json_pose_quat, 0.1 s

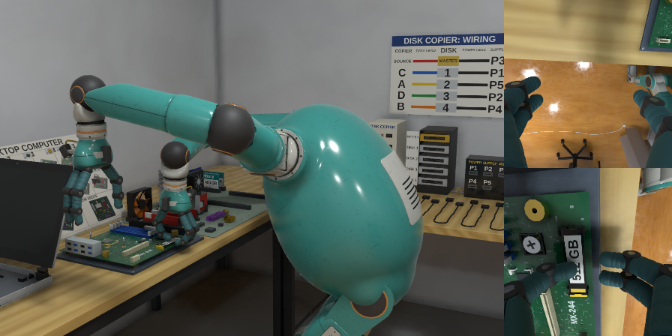R 343 236 23, 7 -3 -100, -99 9 -7, 23, tips 0 -20 132, 12 19 131, -12 19 131. L 323 561 197, 0 0 -100, -9 -100 0, 108, tips 0 63 146, 12 -62 146, -12 -62 146. Base. Camera -416 1470 500, 39 -90 -19, -92 -40 -1
{"right": {"position": [0.343, 0.236, 0.023], "rotation": [0.017, -0.672, 0.739, -0.035], "gripper": 0.023, "thumb": [0.000, -0.020, 0.132], "index": [0.012, 0.019, 0.131], "middle": [-0.012, 0.019, 0.131]}, "left": {"position": [0.323, 0.561, 0.197], "rotation": [0.002, 0.999, -0.047, 0.000], "gripper": 0.108, "thumb": [0.000, 0.063, 0.146], "index": [0.012, -0.062, 0.146], "middle": [-0.012, -0.062, 0.146]}, "base": [0.000, 0.000, 0.000]}

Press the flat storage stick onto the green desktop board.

{"right": {"position": [0.344, 0.236, 0.021], "rotation": [0.016, -0.672, 0.739, -0.034], "gripper": 0.024, "thumb": [0.000, -0.022, 0.132]}, "left": {"position": [0.324, 0.561, 0.197]}}
